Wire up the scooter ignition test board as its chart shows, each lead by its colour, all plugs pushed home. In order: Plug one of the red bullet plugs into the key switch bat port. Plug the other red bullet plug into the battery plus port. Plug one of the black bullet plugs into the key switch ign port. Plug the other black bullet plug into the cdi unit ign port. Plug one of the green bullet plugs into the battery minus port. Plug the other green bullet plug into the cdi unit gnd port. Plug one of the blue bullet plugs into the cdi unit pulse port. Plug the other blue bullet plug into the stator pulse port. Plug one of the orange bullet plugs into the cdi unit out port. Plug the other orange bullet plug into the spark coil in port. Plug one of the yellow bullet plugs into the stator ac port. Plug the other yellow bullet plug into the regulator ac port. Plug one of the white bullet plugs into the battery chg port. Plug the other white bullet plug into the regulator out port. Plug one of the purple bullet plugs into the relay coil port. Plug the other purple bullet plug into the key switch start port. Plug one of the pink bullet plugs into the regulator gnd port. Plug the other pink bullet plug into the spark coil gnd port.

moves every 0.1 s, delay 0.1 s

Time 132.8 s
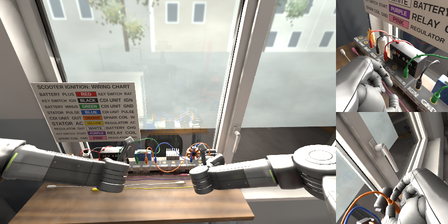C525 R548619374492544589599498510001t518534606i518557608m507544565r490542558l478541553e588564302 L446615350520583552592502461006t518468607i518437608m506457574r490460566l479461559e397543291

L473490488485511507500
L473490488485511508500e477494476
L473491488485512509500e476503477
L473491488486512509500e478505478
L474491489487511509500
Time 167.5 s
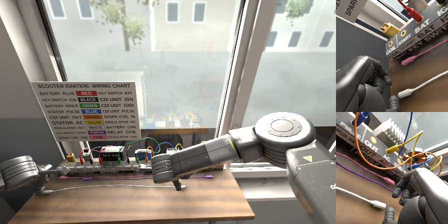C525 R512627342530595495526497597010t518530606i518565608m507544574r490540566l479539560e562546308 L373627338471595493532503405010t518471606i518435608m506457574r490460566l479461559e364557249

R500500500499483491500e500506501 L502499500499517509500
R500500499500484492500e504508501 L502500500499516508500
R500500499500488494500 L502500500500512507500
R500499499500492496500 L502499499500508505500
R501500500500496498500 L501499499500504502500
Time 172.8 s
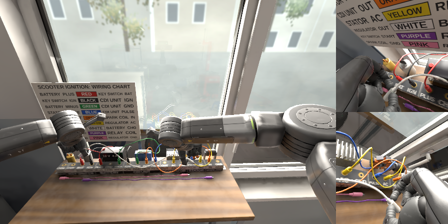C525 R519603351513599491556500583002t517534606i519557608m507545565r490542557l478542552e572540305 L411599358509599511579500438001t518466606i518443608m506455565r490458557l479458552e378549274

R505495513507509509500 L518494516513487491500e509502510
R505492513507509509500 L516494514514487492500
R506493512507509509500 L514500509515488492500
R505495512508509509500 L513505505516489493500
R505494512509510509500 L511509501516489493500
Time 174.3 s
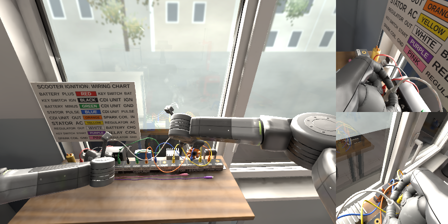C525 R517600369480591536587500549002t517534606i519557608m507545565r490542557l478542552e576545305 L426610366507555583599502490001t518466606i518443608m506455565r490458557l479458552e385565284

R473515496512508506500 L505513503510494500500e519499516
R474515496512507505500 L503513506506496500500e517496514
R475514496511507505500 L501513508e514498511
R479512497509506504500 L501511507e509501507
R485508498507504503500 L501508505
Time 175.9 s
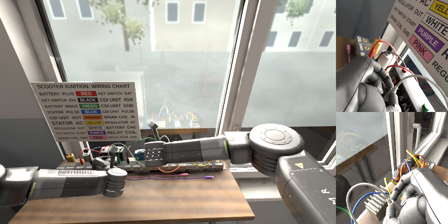C525 R500609368478576561594500535002t517534606i519557608m507545565r490542557l478542552e560554309 L427620370501544590600502498001t518466606i518443608m506455565r490458557l479458552e395567292

L501503499
L501503499
L501502499i501504497
Lt500497499i501505497m500500499
Lt500496499r500499499l500500499
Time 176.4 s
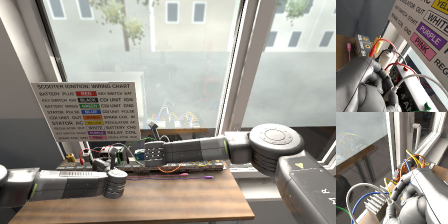C525 R500609368478576561594500535002t517534606i519557608m507545565r490542557l478542552e559554309 L427621371501544590600502498001t518466606i519443607m506455565r490458557l479458552e395567292

Lt500495498i501506496
Li501507496m500500499
Lt500489495i502511493
L501501498t502484491i504516489
L502501497t502483491
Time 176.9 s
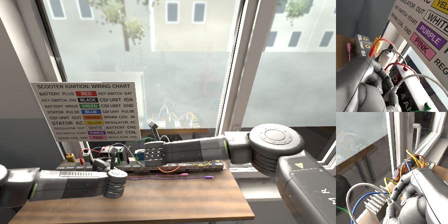C525 R500609368478576561594500535002t517534606i519557608m507545565r490542557l478542552e559554309 L427621371501544590600502498001t518466606i519443607m506455563r490457557l478458551e395567292

L502502496t502482491i504517489e502498501
L502503496r500500499
L503503497t501483490
L503505497
L503506498
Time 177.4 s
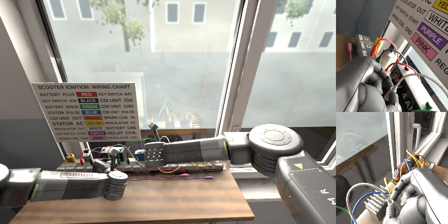C525 R500609369478576561594500535002t517534606i519557608m507545565r490542557l478542552e559555310 L428622370501543590600502498000t519465606i518443608m506455563r490457556l478458551e396567292

L503507498
L503507497
L503508497i504518487
L503508497e504501503
L503509497
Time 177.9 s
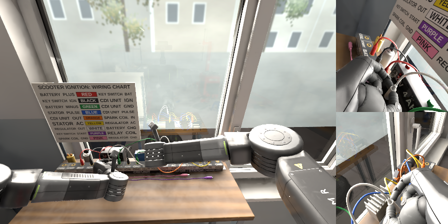C525 R500609369478576561594500535002t517534606i519557608m507545565r490542557l478542552e559555310 L428623370501543590600502498000t520464605i519443608m506455563r490457556l478458551e396568293

L503509497
Rt501503499l501499501 L503509497
Lt500485492i504519487
hold
hold
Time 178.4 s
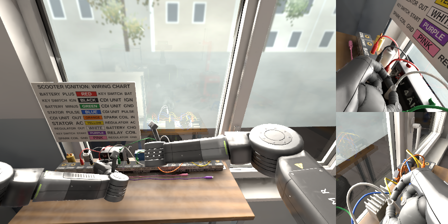C525 R500609368478576561594500535002t518534606i519557608m507545565r490542558l479541553e559554310 L428624370500543590600502498000t519464605i519443608m506455563r490457556l478458551e397568293

L503505497t500492497i502511494
L503504497t501500500i501500500
L503502498t500501500i500499500
L502500498500500500500t500502500i500499499
L501495496t500503501i500499499
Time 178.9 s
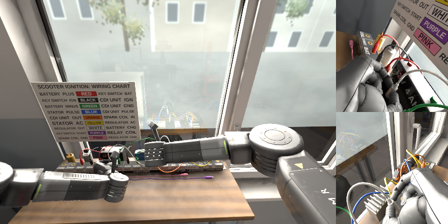C525 R500609368478576561594500535002t518534606i519557608m507545565r490542558l479541553e560554310 L428625370501544590600502498001t520465605i519441609m506455563r490457556l478458551e397568293

R501498499500501500500 L501493491t500503500i500498499
R500499498502502501500 L500491484i500498500
R498501498505503501500 L499490479499501500500t499500500i499497500m500500502r500501501l500501501
R495503497509505502500 L496490479495503500500i499499500m500501506r500503503l501502503
R492505496513508503500 L493490481492506501500t498500501m500502507r500502506l501502505
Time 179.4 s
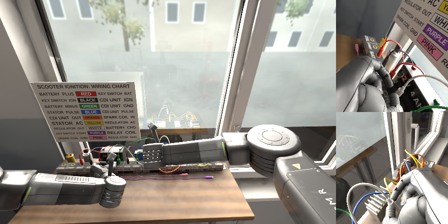C525 R500609368479573565595499532002t518534606i519557608m507545565r490542558l479541553e558555309 L428622363502544590600502497006t519467606i518438608m506456564r490458557l478459552e394566291

R490505496515510504500 L490490484488509501500m500501507r500501504l500501503
R490507496516511504500 L489490486485510501500m500500502r500500503l500500502e476476478
R491507497516510503500e472514499 L488490488484511502500m500500502r500500502l500500502
R492508498516509502500e474519498 L488490488484512503500t500501500m500500502r500500502
R494508501513507501500e479522497 L488489488483512504500r500500502
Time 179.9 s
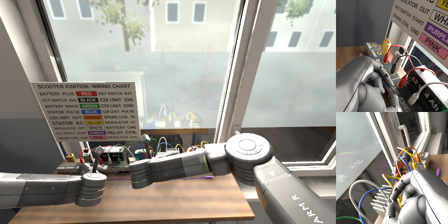C525 R495612368488553584599499515002t518534606i519557608m507545565r490542558l479541553e548562310 L423618355514564576598502481005t518468606i518438608m506457572r490460562l478461557e383556281

R496511503508505501500e485524497 L488490488483511504500m500499502r500500502l500500502
R498512506504503501500e491522497 L488490489484511505500r500500502
R500513508e496522497 L488490489484512505500r500500502
R501510507e499518497 L488489489484512506500l501500501e486496478
R501506504e500513498 L488490488485512507500e488500480
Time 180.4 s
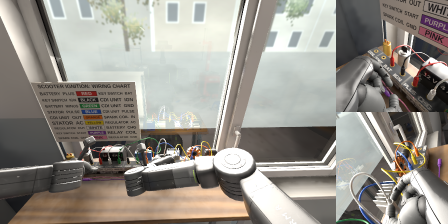C525 R494617371493544590600499508002t518534606i519557608m507545565r490542558l479541553e541572308 L417614349521583551592501461006t518468606i518438608m506457574r490460565l478461559e374548269

R501503501 L488491488485512508500
L488490489485512508500
L488489489486511509500
L488490489486511509500
L489491489487511509500
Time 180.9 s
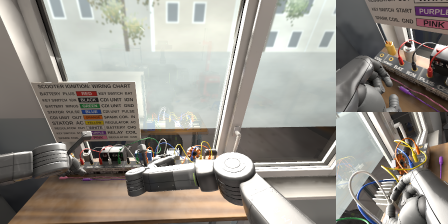C525 R494619372493544590600499509002t518534606i519557608m507545565r490542558l479541553e542576308 L409610342515596522581501442006t518468606i518438608m506457574r490460566l479461559e370546261

L490492489488511509500
L492493492491509508500e498500496
L495494494494506506500e498504498
L498497497e498506499
L500498498499501501500e500501500
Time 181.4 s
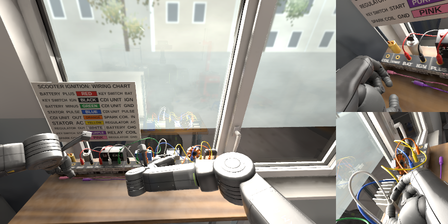C525 R494619372493544590600499509002t518534606i519557608m507545565r490542558l479541553e542576308 L405608338506600507573500432006t518468606i518438608m506457574r490460566l479461559e369545259

hold
hold
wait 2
R501500500
R501502500500500499500e499507498
R501503499e499511498
